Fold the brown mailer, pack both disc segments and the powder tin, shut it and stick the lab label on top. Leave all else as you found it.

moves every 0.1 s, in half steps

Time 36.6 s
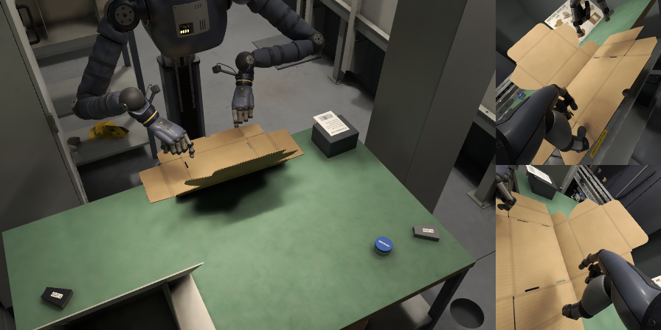C545 R442760517509599494594489467052t515501624i515592625m506544575r490540566l479539560e360753567 L488778572496598479507521598019t515477611i517430610m506456572r490459564l478460558e558745651

R538510522480472507500 L455516513490514491500t500506496i499494498m500500502r500500502l500500501e481520493
R537510524480472507500 L463522509485510492500m500500501l500500501
R537508524481470510500 L468526504482506497500t500504498
R537510524481470510500 L475528500482504499500i500498500
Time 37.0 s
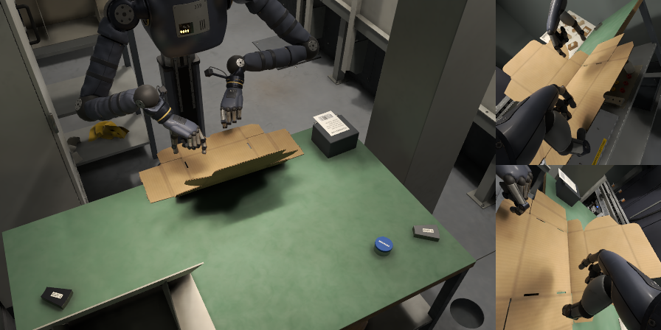C545 R452763522504598478600494493052t515501624i515592625m506544575r490540566l479539560e364753564 L478783574499595469518531593026t516482607i516425607m506457574r490459566l479461559e553750652

R538518520482472508500 L481528495479502501500
R544540513486478507500 L483528494479500503500
R544562505492484506500e533522508 L485528494479498503500
R535572499500490502500 L485528494479498501500
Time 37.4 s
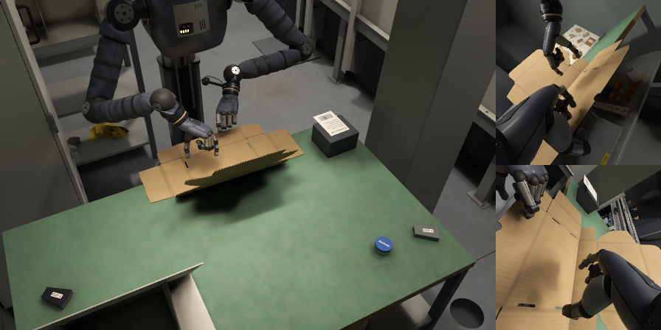C545 R460769525503595469600500510052t515501624i515592625m506544575r490540566l479539560e370755564 L474788572498590456518544588027t516482607i516424607m506457574r490459566l479461559e549756658

R524572496504496501500 L485524494483500502500
R514558495504500501500 L490514498489500501500
R504544499 L499504496
R500536500502500499500 L508500484
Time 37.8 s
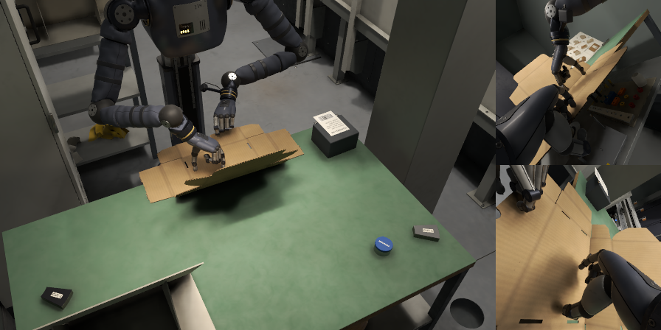C545 R465784524503596471599501513052t515502624i515592625m506544575r490540566l479539560e372759567 L472792571498585447517553583027t516482607i516424607m506457574r490459566l479461559e545759661

R500532500 L514498470e508492475
R499528498 L515496467504500501500
L513490466508500500500
R497528495t503503501 L510476476515498500500
